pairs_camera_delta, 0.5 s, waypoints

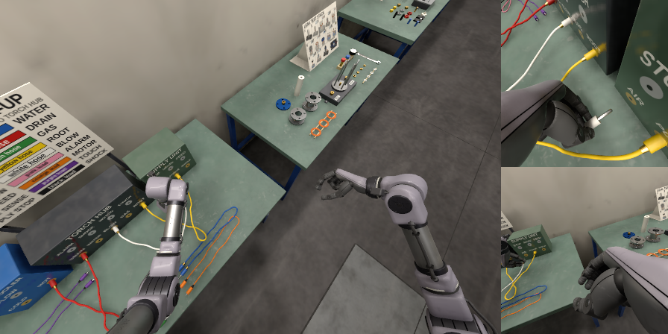R 244 85 622, -63 57 53, -26 -80 55, 23, tips 15 28 124, 22 66 125, 5 66 125, -11 40 66, -27 37 59. L -344 138 840, 23 -3 97, 58 -79 -17, 9, tips 15 -33 125, 21 -59 126, 5 -55 126, -12 -43 56, -28 -40 51. Base. Head 0 64. Camera 873, 0 -44 -90

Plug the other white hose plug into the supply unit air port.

R: position x=+0 y=+0 z=+0 grip=-1 thumb thumb_x=+0 thumb_y=+0 thumb_z=+0 index index_x=+0 index_y=+0 index_z=+0 middle middle_x=+0 middle_y=+0 middle_z=+0 ring ring_x=+0 ring_y=+0 ring_z=+0 little little_x=+0 little_y=+0 little_z=+0 | L: position x=-2 y=+0 z=+2 rotation rx=+0.0 ry=-0.2 rz=-0.4 grip=-9 thumb thumb_x=+2 thumb_y=-18 thumb_z=-6 index index_x=-1 index_y=+9 index_z=-3 middle middle_x=+0 middle_y=+10 middle_z=-5 ring ring_x=+0 ring_y=+1 ring_z=+0 little little_x=+0 little_y=+0 little_z=+0 | base forward=+0 left=+0 turn_left=+0.0 | head pan=+0.1 tilt=+0.0
